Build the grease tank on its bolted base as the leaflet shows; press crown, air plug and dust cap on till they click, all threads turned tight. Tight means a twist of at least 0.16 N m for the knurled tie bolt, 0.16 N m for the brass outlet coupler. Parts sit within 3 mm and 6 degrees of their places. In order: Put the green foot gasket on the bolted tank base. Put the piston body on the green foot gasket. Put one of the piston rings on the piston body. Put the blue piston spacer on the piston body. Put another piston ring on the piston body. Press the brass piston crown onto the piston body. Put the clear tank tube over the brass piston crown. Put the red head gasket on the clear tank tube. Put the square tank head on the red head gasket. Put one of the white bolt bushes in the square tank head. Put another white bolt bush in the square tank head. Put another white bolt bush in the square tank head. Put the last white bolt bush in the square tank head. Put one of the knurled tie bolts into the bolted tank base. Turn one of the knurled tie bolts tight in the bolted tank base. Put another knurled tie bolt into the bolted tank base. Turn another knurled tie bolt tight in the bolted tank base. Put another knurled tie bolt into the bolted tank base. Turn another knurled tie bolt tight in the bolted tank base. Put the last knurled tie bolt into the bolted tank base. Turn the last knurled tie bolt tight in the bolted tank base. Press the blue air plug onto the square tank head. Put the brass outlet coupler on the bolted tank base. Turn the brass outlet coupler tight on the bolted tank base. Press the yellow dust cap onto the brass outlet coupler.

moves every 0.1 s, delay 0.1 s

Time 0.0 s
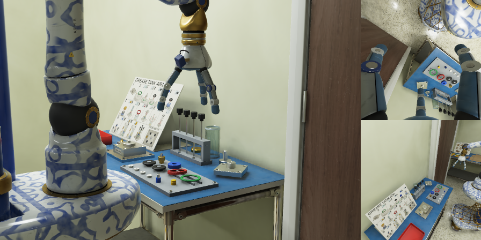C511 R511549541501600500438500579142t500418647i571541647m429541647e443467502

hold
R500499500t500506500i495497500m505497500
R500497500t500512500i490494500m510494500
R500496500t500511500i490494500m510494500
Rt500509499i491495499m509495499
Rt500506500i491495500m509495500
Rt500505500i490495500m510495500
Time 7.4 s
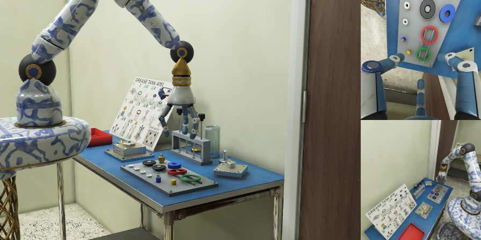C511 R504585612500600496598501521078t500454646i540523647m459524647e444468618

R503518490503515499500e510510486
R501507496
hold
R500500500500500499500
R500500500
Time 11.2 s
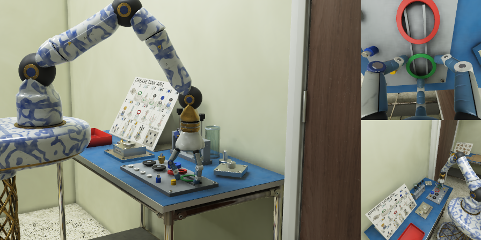C511 R510617608501600500600499496061t500462646i533520646m466520646e462489612

R497483503500499500500i489493497
R491476513500498500500
R483475526500498500500
R476482536499498500500
R473489541499498501500
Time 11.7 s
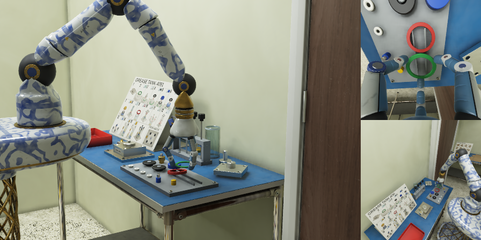C511 R505606617502600500600498498061t500463646i533519646m466519646e456480616

R472493544500498501500
R471496544500497501500
R471496544
R470496544500498501500
R471496544500497501500
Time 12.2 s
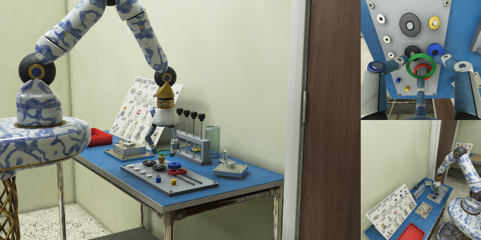C511 R489603641501600500600499503061t500463646i533519646m466519646e447473631

R471496544500497500500
R470496544501498500500
R471496543501498501500
R471497543500497501500
R471497544500497500500
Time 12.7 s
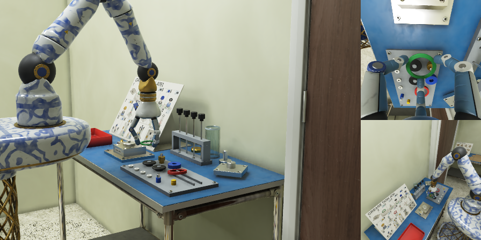C511 R473601666501600500600499508061t500463646i533519646m466519646e437469644

R470496545500498500500
R471497544500498501500
R472500542500497501500
R474503539
R480507529501499500500
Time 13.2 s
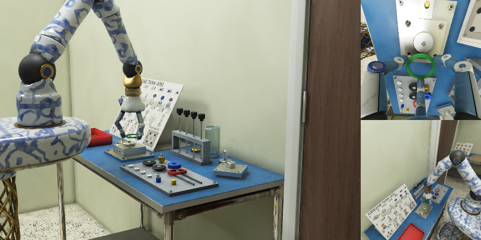C511 R457600690501600500599499512061t500463646i533519646m466519646e427470658

R488511517501499500500
R495508507500499500500
R499502502
hold
R501500500501500500500
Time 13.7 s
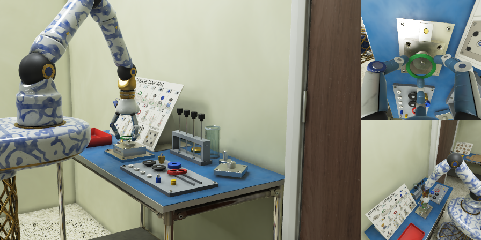C511 R452604697501600500599499514061t500463646i533519646m466519646e424473665

hold
hold
R500505500
R501509501
R501510501
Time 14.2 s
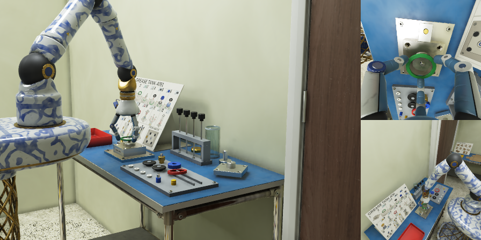C511 R452605698501600500599499514061t500463646i533519646m466519646e425473665

R500508500
R500507500
R501506500
R500504500
hold
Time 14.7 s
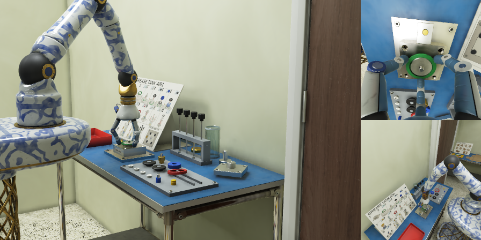C511 R453610698501600500599499514061t500463646i533519646m466519646e427476667

hold
Rt500507498i492494498m508494498
Rt500502500i497498500m503498500
Rt500499500i501500500m499500500
R501498499500499500500t500499500i501501500m499501500
R502490498500498500500t500498500i501501500m498501500
R505482494500497500500t500498500i502501500m498501500
R517482481500493500500t500494500i504502500m495503500
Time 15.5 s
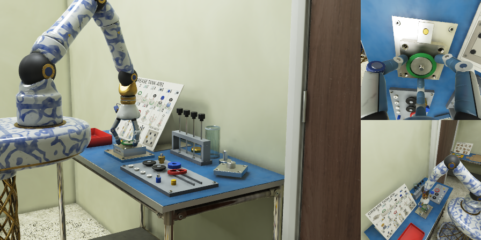C511 R453608698501600500599499515065t500461647i535521647m465520647e426475666

R529487469500489500500i504502500m497502500
R535491463500487500500
R536493461500485500500i502501500m499501500
R536495461500485500500t500499500
R537495461500486500500
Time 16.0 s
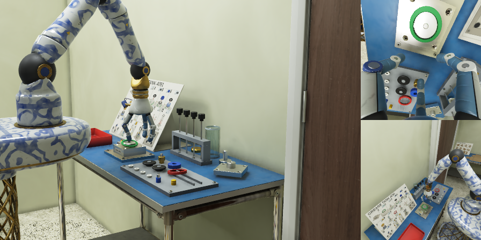C511 R468601681501600501593499536074t500455647i539522647m461522647e434470652

R538495460500486500500
R538495461500486499500
R539495464500486499500
R541495466500486500500
R544495467500485500500
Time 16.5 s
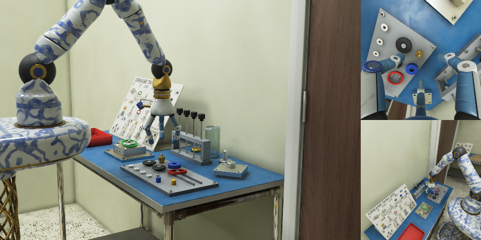C511 R489598659501600501580498560075t500454647i539523647m461523647e445472635

R545495471500485499500
R548495475500486499500
R549495479500486499500
R551495483500486499500
R552495489500486499500
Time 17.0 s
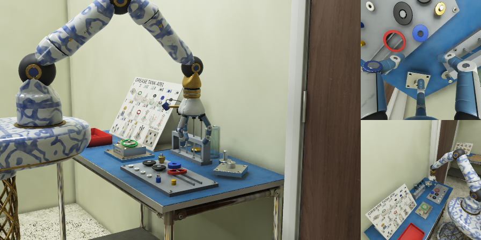C511 R515595643500600501559499580075t500454647i539523647m461523647e456481623

R550496503500485498500
R546497518500485498500
R532499535500486499500
R519503547500486499500
R511511551500486498500
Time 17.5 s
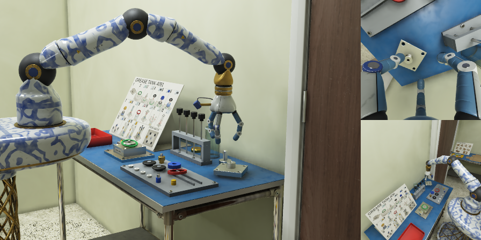C511 R540593648500600501535499594075t500454647i539523647m461523647e468500625

R507518546500487499500
R503522530500489499500
R501522514501493499500
R500513505501497499500
hold
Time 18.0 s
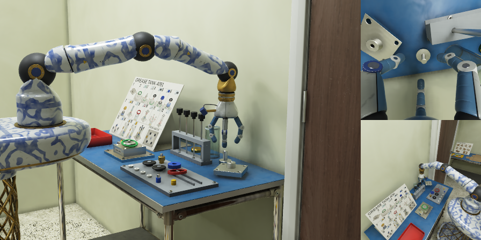C511 R544602667500600501513499599075t500454647i539523647m461523647e472517637

hold
hold
R500506502t500503500i498499500m502499500
R500514504t500502500
R500521503t500505499i493496499m507496499
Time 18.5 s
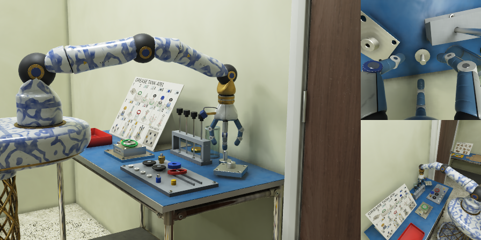C511 R544605668501600501513499599075t500455647i539523647m461523647e472518637

R500524502t500503500i497498500m503498500
R500524501t500504500i496498500m504498500
R500522501t500501500i501500500m500500501
R500517500
R500512500t500499500
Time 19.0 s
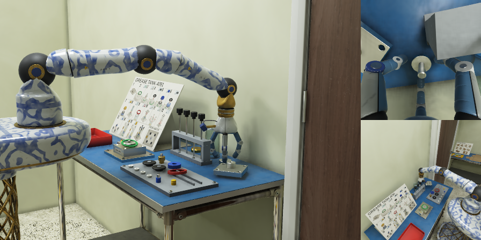C511 R544617669501600501513499599064t500460646i534520646m466520647e473528639

R500506500
hold
hold
Rt500504500i496498500m505497499
hold
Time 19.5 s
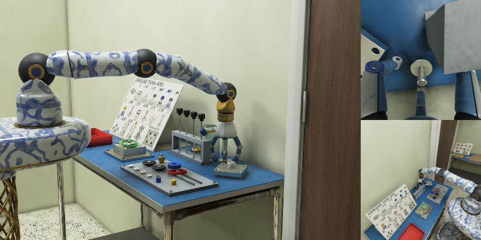C511 R544620669501600501513499599065t500460646i536520646m465520647e473530639

Ri496498500
Rt500504500i496498500m504498500
Rt500504500i496498500
Rt500504500i496498500m503498500
Rt500504500i496498500m504498500
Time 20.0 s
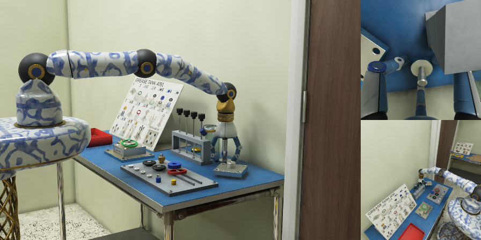C511 R544620669501600501513499599053t500464646i530517646m471516646e473530639

Rt500504500i496498500m499500500
Rt500504500i496498500m499501500
Rt500504500i501500500
Rt500504500
Rt500505500i501501500
hold
Rt500505500
Rt500505500
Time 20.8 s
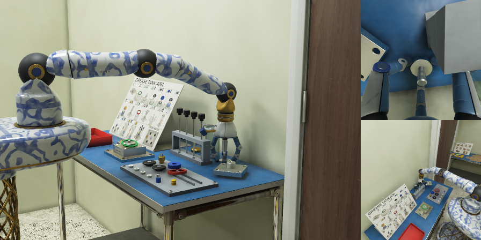C511 R544620669501600501513499599046t500472647i527516646m471517646e473530639

Rt500505500
Rt500504499i495497499m504497499
Rt500511495i485491494m515491494
Rt500518491i476486488m524486489
Rt500520490i474485486m526485487
R500496500t500519491i475486487
R500487500
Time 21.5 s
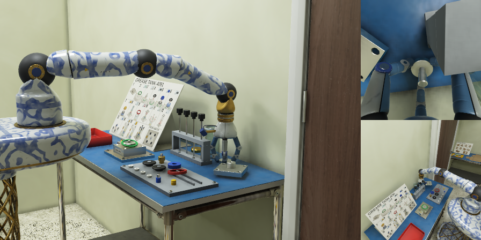C511 R544620669501600501513499599040t500476645i525514645m473515645e473530639

R500475498t500518492
R499464493
R498461483
R496466469
R494476458e495464468
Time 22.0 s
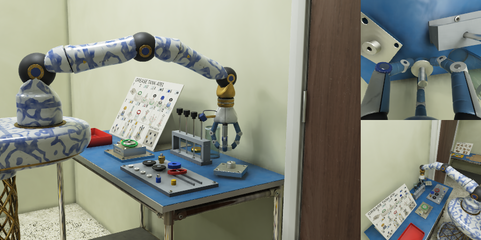C511 R543604663502600501513499599040t500476645i525514645m473515645e472517635

R490488452500499501500
R481496457
R467498469
R456497483
R450497497
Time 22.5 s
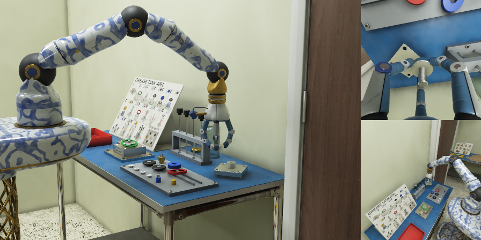C511 R531600642502600501512499599040t500476645i525514645m473515645e467497619

R449498510
R450498517
R452498521i475488488
R454498524
R455498528
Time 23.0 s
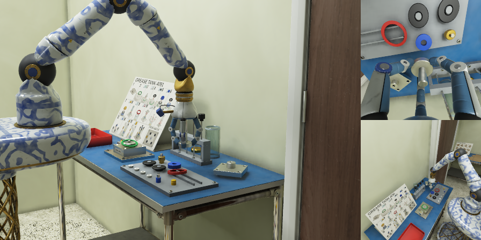C511 R504599649502600501512498599040t500476645i525514645m473515645e455479621

R457498531
R459498533499500501500
R461498535
R462499537
R464499537
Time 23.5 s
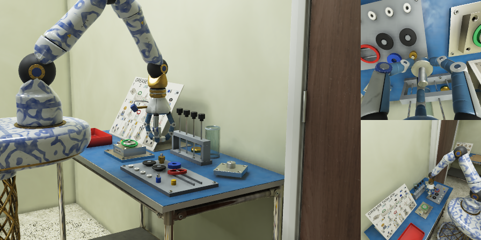C511 R481598668502600501512499599040t500476645i525514645m473515645e445471633

R464498537
R464498538
R465498537
R466499535
R471499530500500500500
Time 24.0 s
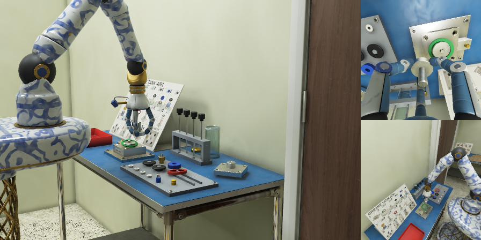C511 R463598687501600501512499599040t500476645i525514645m473515645e436469647

R478499523
R487499514
R495499506
hold
hold
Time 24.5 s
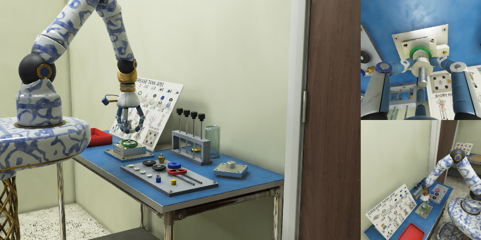C511 R453597698501600501512499599040t500476645i525514645m473515645e431470654

R500506498
R500512497
R500515498
R499515499
R499511500
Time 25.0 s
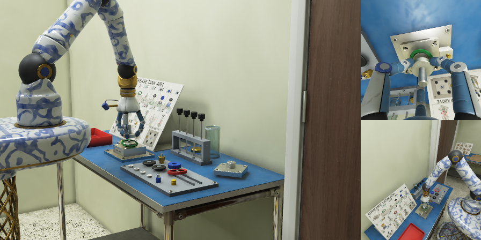C511 R453603697501600501512499599040t500476645i525514645m473515645e433472656

R500508499
R501507499
R500506500
R500504500
hold
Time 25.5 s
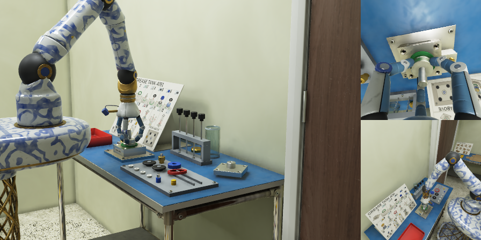C511 R453607697501600501512499599040t500476645i525514645m473515645e435475658

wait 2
Rt500509497i487493495m514492495
Rt500501500i499500500m501500500
Rt500499500i501500500m499500500
R500499500t500499500i501501500m499501500
R500491500t500498500i501501500m499501500
R500482500t500498500i502501500m498501500
R500476499t500490500i506503500m495503500
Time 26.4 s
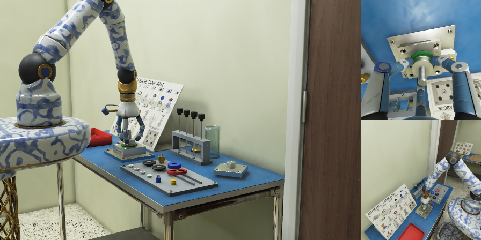C511 R453606697501600501512499599045t500473646i527515646m471516646e434474658

R500474499i505503500
R501476495500501500500m498501501
R501480487500504500500t500497501i501501501
R503494471499507501500
R505508457499510501500
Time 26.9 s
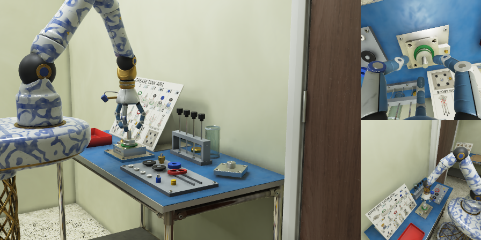C511 R453593694502600502515498599059t500463646i532518646m467519647e429466649

R509516452500512501500
R512519452500512500500
R520520455499512500500
R527520458499512500500
R532519463500512500500
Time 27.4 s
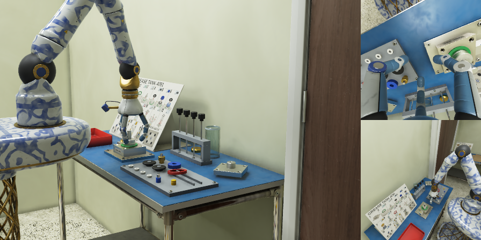C511 R459601669501600501536499593059t500463647i532519647m467519647e434466641

R533517468500511500500
R527514475499508500500
R519510483499506500500
R509504492
R503501497500501499500
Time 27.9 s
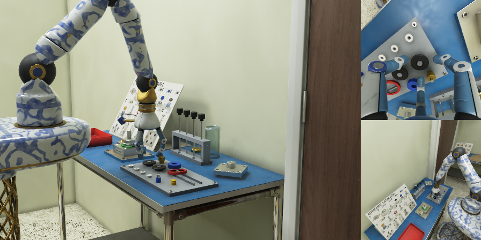C511 R474610653500600500552500585059t500463647i532519647m467519647e447473634

hold
hold
hold
hold
R500507502
R500514502
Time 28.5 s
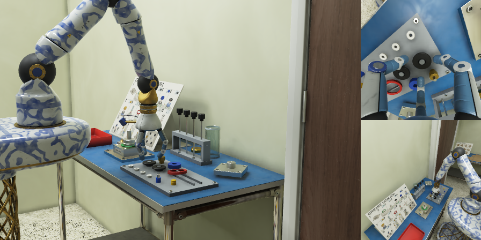C511 R475610652501600500553499585059t500463647i532519647m467519647e447473634

R500515501
R500512500
R500507500
hold
hold
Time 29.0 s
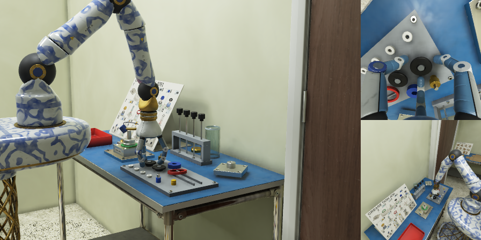C511 R475617653501600500553499585059t500463647i532519647m467519647e451478637

R499500500
Rt500504500i497498500m503499500
Rt500506500i495497500m505497500
Rt500506500
Rt500506500i495497500m505497500
Rt500506500i495497500m505497500
